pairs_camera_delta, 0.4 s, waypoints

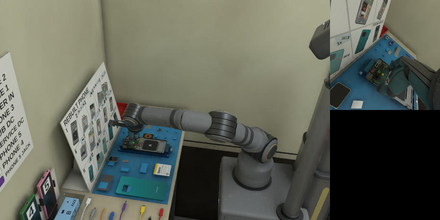R -130 130 1358, -18 87 46, 22 -42 88, 7, tips 14 26 91, 14 55 94, 5 36 63. Base. Camera 928, 3 -82 -57

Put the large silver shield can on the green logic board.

position x=-2 y=+4 z=-5 rotation rx=+0.7 ry=-2.3 rz=-1.9 grip=-2 thumb thumb_x=+1 thumb_y=+0 thumb_z=+0 index index_x=+1 index_y=-3 index_z=-2 middle middle_x=+0 middle_y=+0 middle_z=-1 | base forward=+0 left=+0 turn_left=+0.0
